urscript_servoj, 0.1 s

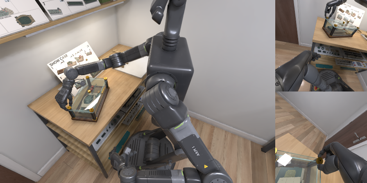R joints 60 6 -60 61 69 -61 -31, 548 74 127, 3 3 -100, 31 95 4, 9, tips 9 30 125, 22 62 125, 6 45 69, -10 42 62, -21 41 56. L joints -51 27 27 123 87 -63 -6, 154 259 54, -21 -73 -66, -97 9 21, 96, tips 15 12 123, 21 -106 124, 4 -106 125, -13 -107 122, -28 -104 102. Torso joints 395. Base. Camera 43 551 804, 10 -71 -70, -99 -15 1
servoj([1.0421, 0.1050, -1.0388, 1.0699, 1.2082, -1.0577, -0.5446]) # right
rq_move(232) # right
set_thumb([0.009, 0.030, 0.125]) # right
set_index([0.022, 0.062, 0.125]) # right
set_middle([0.006, 0.045, 0.069]) # right
set_ring([-0.010, 0.042, 0.062]) # right
set_little([-0.021, 0.041, 0.056]) # right
servoj([-0.8824, 0.4647, 0.4688, 2.1442, 1.5104, -1.0977, -0.1028]) # left
rq_move(0) # left
set_thumb([0.015, 0.012, 0.123]) # left
set_index([0.021, -0.106, 0.124]) # left
set_middle([0.004, -0.106, 0.125]) # left
set_ring([-0.013, -0.107, 0.122]) # left
set_little([-0.028, -0.104, 0.102]) # left
set_torso([0.395])
set_base([0.000, 0.000, 0.0000])

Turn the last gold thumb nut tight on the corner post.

servoj([1.0420, 0.1052, -1.0392, 1.0715, 1.2073, -1.0575, -0.5421]) # right
rq_move(255) # right
set_thumb([0.020, 0.046, 0.120]) # right
set_index([0.019, 0.048, 0.120]) # right
set_little([-0.022, 0.041, 0.056]) # right
set_base([0.000, 0.000, -0.0001])
